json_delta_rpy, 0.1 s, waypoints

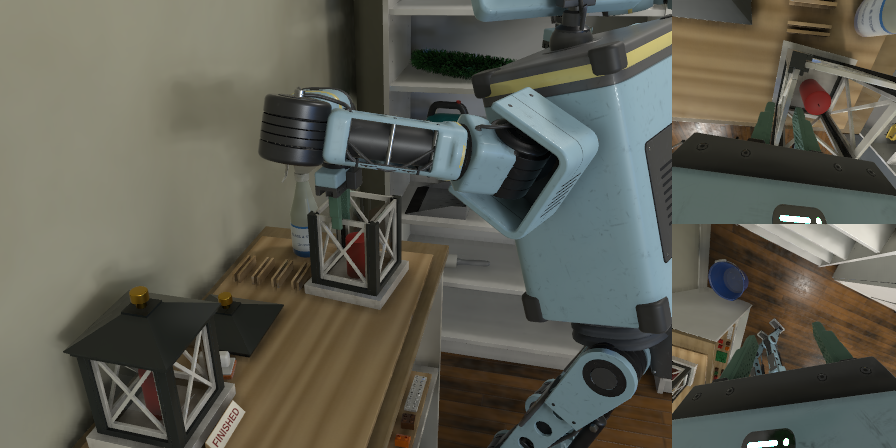R 301 -503 339, 0 0 -100, -50 -87 0, 77. L 400 252 196, -1 -1 -100, 29 -96 0, 26. Base. Camera -410 1116 783, 62 -65 -45, -74 -67 -5

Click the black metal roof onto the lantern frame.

{"right": {"position": {"x": 0.4, "y": 0.1, "z": 0.9}, "rotation": {"roll": 0.3, "pitch": -0.1, "yaw": 0.0}}, "left": {"position": {"x": 0.0, "y": -0.1, "z": 36.8}, "rotation": {"roll": -0.1, "pitch": 0.0, "yaw": 0.5}}, "base": {"forward": 0.2, "left": -0.1, "turn_left": 0.0}}
